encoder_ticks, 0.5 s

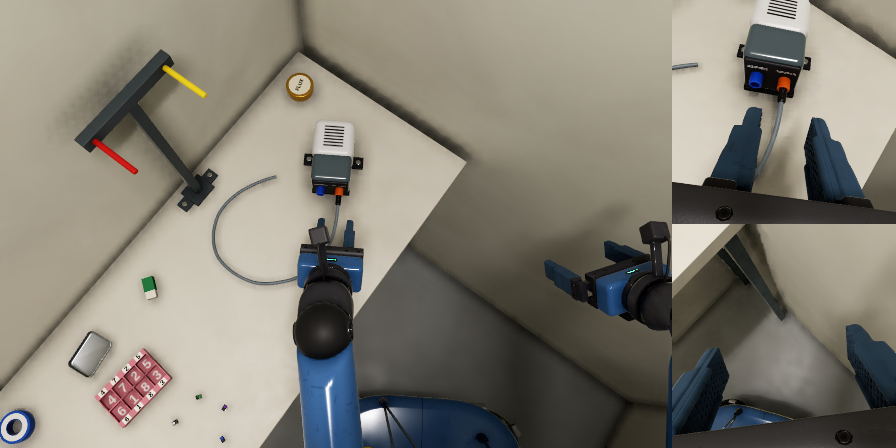R joints -6 -6 118 10 -80 166, 495 -130 985, 51 23 -83, 37 -93 -4, 94. L joints 10 -13 110 11 -47 166, 527 260 955, 78 -1 -62, -1 -100 0, 36. Torso joints 787. Base. Camera 309 238 1769, 27 2 -96, 7 -100 -1
1976,1975,3395,2165,1141,3942,94,2157,1904,3301,2174,1513,3936,36,787,0,0,2048

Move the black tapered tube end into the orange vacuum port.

done
